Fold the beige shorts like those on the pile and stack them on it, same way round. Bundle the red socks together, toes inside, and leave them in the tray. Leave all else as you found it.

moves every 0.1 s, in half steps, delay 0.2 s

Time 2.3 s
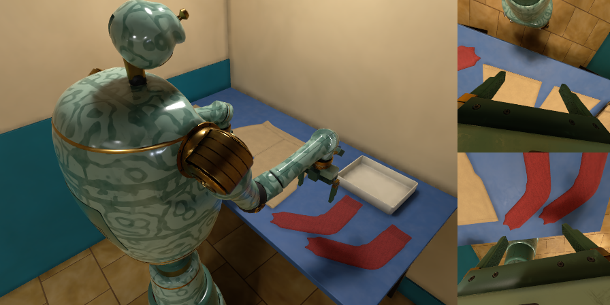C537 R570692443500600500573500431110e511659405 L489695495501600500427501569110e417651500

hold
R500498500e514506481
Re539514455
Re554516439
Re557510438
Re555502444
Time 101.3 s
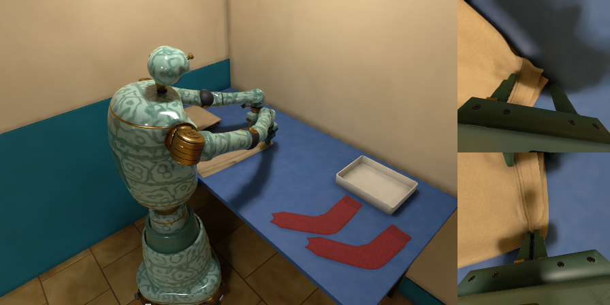C537 R544742588510595531575473560005e513677505 L529744618498600493573506568069e461681602

hold
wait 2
L498504499
hold
hold
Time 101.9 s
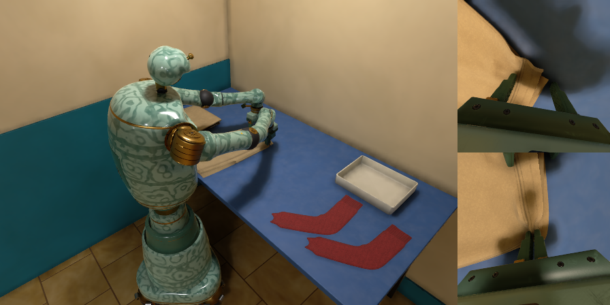C537 R544742588510595531575473560005e513677505 L529744618498600493573506568069e461681602

hold
L497504497498500501497
L494504494497500503500
L492504491496500505500
L488504490496500505497
L487506488494500505500
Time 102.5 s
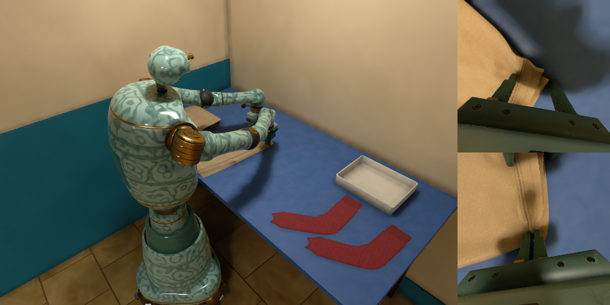C537 R544742588510595531575473560005e513677505 L529744618497600493573507568067e461681603

L486506490494500505497
L488504490494500505500
L490506493496500505497
L491506495497500503500
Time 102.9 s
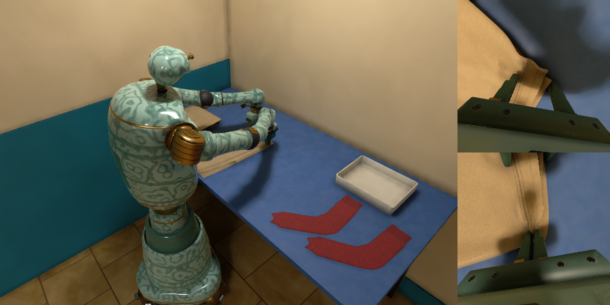C537 R544742588510595531575473560005e513677505 L527744617495599491573510567063e460682603

L493506496497500503497
hold
L495506496497500503497
hold
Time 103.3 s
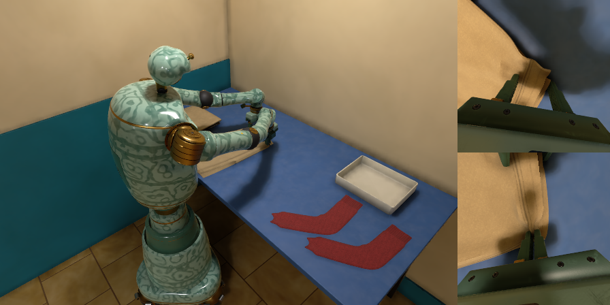C537 R544742588510595531575473560005e513677505 L527744616494599490573511567059e460682603

L495506496498500501497
hold
L495506496498500501497
hold
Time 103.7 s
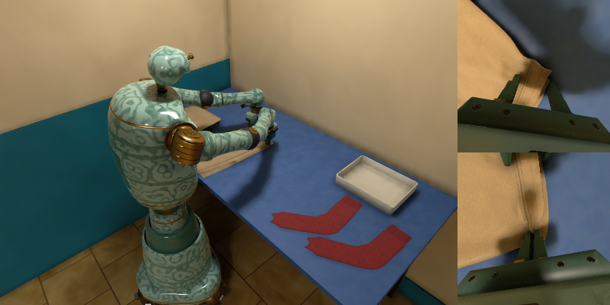C537 R544742588510595531575473560005e513677505 L527744616494599490574511567055e460682603

L495506496499500504497
hold
L495506496499498502497
L493506496500498500500
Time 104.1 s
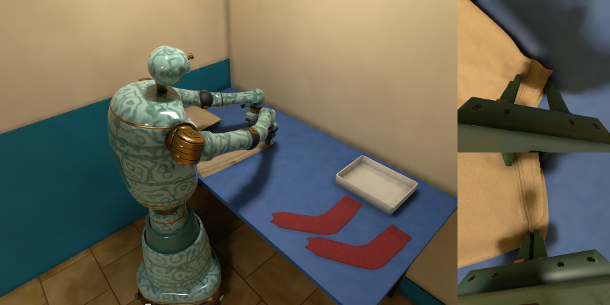C537 R544742588510595531575473560005e513677505 L527744616494599490574511567050e460682603

L493504496501500498497
hold
L495504496500500500497
hold
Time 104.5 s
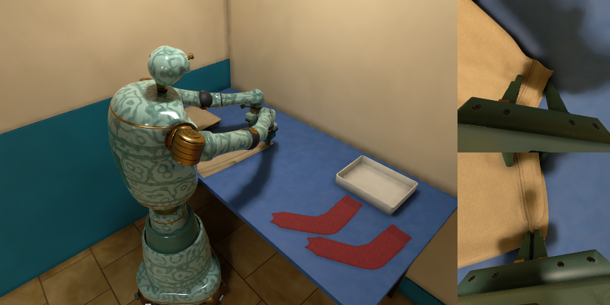C537 R544742588510595531575473560005e513677505 L526744616495600492573509567045e458684604

L496504499500500500497
hold
L498504499499500502497
hold
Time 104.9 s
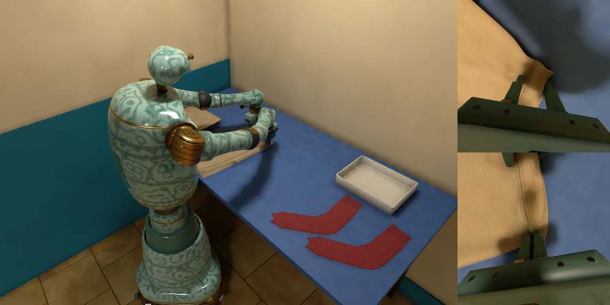C537 R544742588510595531575473560005e513677505 L526744616496600492573509567041e458684604

hold
L500500500
hold
hold
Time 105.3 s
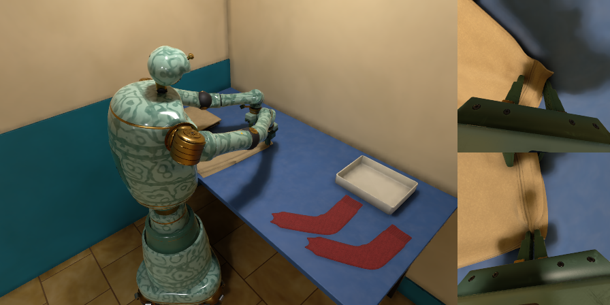C537 R544742588510595531575473560005e513677505 L526744616495600492573509567039e458684604

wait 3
L500504500501500498500
hold
L498504499
R500500500 L498506499
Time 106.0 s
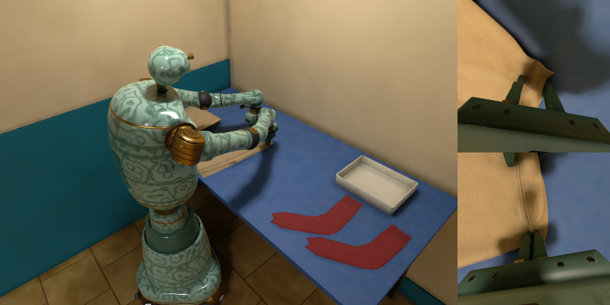C537 R544742588510595531575473560005e513677505 L526744616495600492573509567039e458684604

hold
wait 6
L499506498498500499490
L497506497498500501490
L495506496497500503490
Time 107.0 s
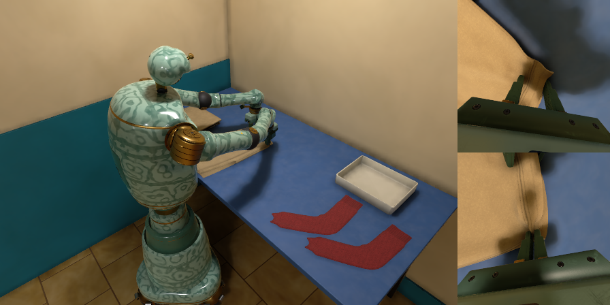C537 R544742588510595531575473560005e514677505 L526744616496600492573509567036e458684604

L493506496497500503490
L493506496497500503490
L493506496497500503490
L494506498499500504492
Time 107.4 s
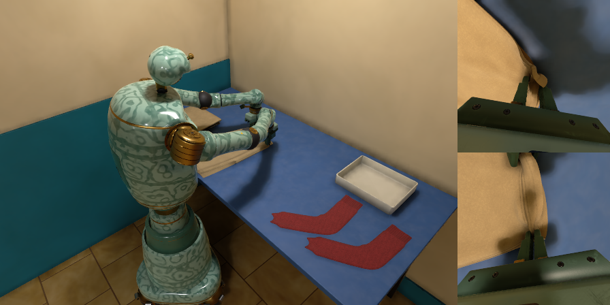C537 R544742588510595531575473560005e514677505 L525744615494599489573512567016e459684603

L494506498499500502493
L496508501499500502494
L496506501500500500494
L498506501502500501494
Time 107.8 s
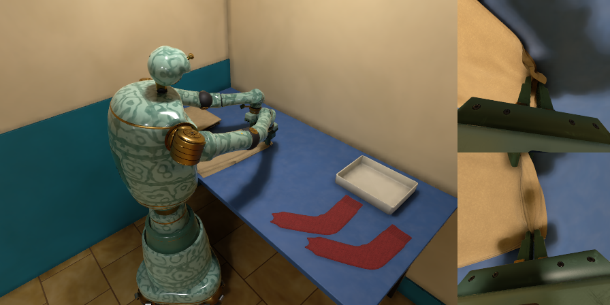C537 R544742588510595531575473560005e514677505 L525744614492599488573514567011e459683603

hold
hold
hold
hold
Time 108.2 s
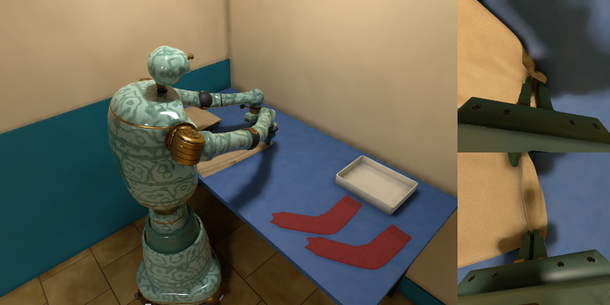C537 R544742588510595531575473560005e514677505 L525744614492599488573514567011e459683603

hold
R498490499 L496498501502498499500
R497482497 L494486498504500495500
R495472494498500499500 L491476495507500492495
R494468494 L491466495507500490500
R492464493 L490462493507500490500
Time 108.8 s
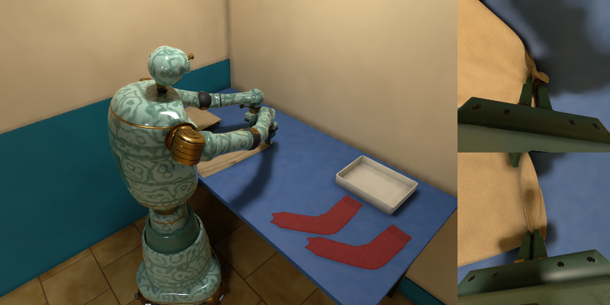C537 R544740588510595531575473560005e516676503 L524742614495599490574511567008e455686606

R490462493498500499500 L490458493510502488500
R490458491499500498500 L488458490510502486500
R488458490 L488458490510500486500
R488460490501500496500 L488458490510500486500
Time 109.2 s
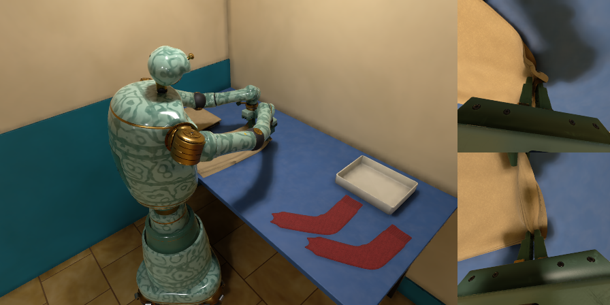C537 R543733587510595530575473560005e518675501 L523735613502600496574502567008e449688610

R488462490 L488460490510500486500
R491464489501502498500 L488464490508500488500
R490468491501502498500 L488466490507500490500
R490474491499500498500 L490472491507500492500
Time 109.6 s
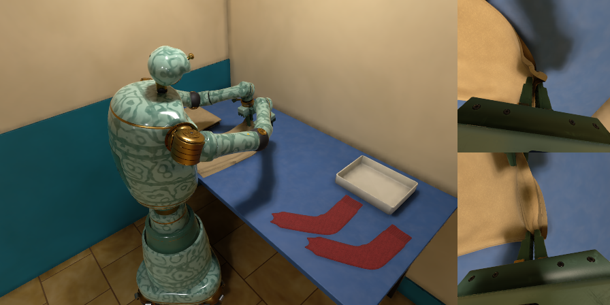C537 R540724585513594530575471560005e523672496 L520726610514599504574487566008e442689615

R490478493 L492478493507498492500
R495486494501500498500 L495488496
R499494498 L497494497
hold
